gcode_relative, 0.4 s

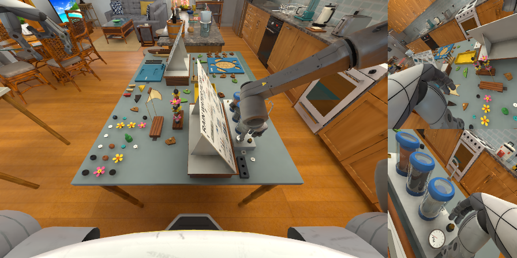R 501 -253 97, 0 11 -99, 48 -87 -10, 55, tips 13 15 134, 25 86 135, 6 87 135, -11 44 72. L 585 450 433, 0 0 -100, -71 70 0, 62, tips 12 -12 134, 26 -90 135, 6 -90 135, -11 -43 71. Base. Head 0 50. Camera 131 1 593, 64 0 -77, 0 -100 0

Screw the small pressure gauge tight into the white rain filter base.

T1 G91 G1 X2.8 Y19.9 Z-12.8 A-1.1 B0.4 C0.5 S55.6
T2 G91 G1 X0.3 Y0.7 Z-0.4 A0.0 B0.0 C0.0 S61.9
